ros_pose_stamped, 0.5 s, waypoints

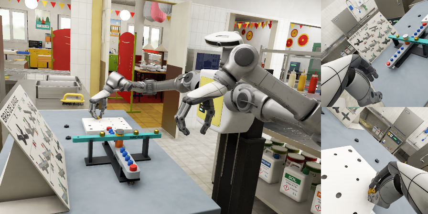R 611 -344 36, 0 0 -100, 97 26 0, 10, tips 16 36 134, 26 64 135, 6 62 135, -11 44 67. L 467 450 220, 0 0 -100, -97 26 0, 36, tips 14 -24 134, 25 -77 135, 7 -77 135, -11 -77 131. Base. Camera 841 1064 440, -38 -90 -23, -92 37 9
right_pose: {position: {x: 0.6112, y: -0.3443, z: 0.0362}, orientation: {x: -0.608, y: -0.794, z: 0.000, w: 0.000}}
right_gripper: {position: 0.0104}
right_thumb: {thumb_x: 0.0161, thumb_y: 0.0360, thumb_z: 0.1343}
right_index: {index_x: 0.0255, index_y: 0.0637, index_z: 0.1352}
right_middle: {middle_x: 0.0064, middle_y: 0.0616, middle_z: 0.1355}
right_ring: {ring_x: -0.0106, ring_y: 0.0437, ring_z: 0.0674}
left_pose: {position: {x: 0.4671, y: 0.4500, z: 0.2202}, orientation: {x: 0.609, y: -0.793, z: -0.001, w: 0.001}}
left_gripper: {position: 0.0363}
left_thumb: {thumb_x: 0.0143, thumb_y: -0.0242, thumb_z: 0.1338}
left_index: {index_x: 0.0248, index_y: -0.0767, index_z: 0.1354}
left_middle: {middle_x: 0.0066, middle_y: -0.0767, middle_z: 0.1353}
left_ring: {ring_x: -0.0111, ring_y: -0.0770, ring_z: 0.1313}
base: {forward: 0.0000, left: 0.0000, turn_left: 0.000}

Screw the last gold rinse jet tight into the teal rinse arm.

right_pose: {position: {x: 0.6222, y: -0.3093, z: 0.0876}, orientation: {x: -0.608, y: -0.794, z: -0.001, w: -0.001}}
right_gripper: {position: 0.0000}
right_thumb: {thumb_x: 0.0172, thumb_y: 0.0483, thumb_z: 0.1306}
right_index: {index_x: 0.0241, index_y: 0.0564, index_z: 0.1326}
right_middle: {middle_x: 0.0064, middle_y: 0.0549, middle_z: 0.1323}
right_ring: {ring_x: -0.0106, ring_y: 0.0449, ring_z: 0.0612}
left_pose: {position: {x: 0.4674, y: 0.4509, z: 0.2198}, orientation: {x: 0.613, y: -0.790, z: 0.001, w: -0.002}}
left_gripper: {position: 0.0365}
left_thumb: {thumb_x: 0.0144, thumb_y: -0.0241, thumb_z: 0.1335}
left_index: {index_x: 0.0259, index_y: -0.0769, index_z: 0.1355}
left_middle: {middle_x: 0.0066, middle_y: -0.0765, middle_z: 0.1350}
left_ring: {ring_x: -0.0111, ring_y: -0.0771, ring_z: 0.1316}
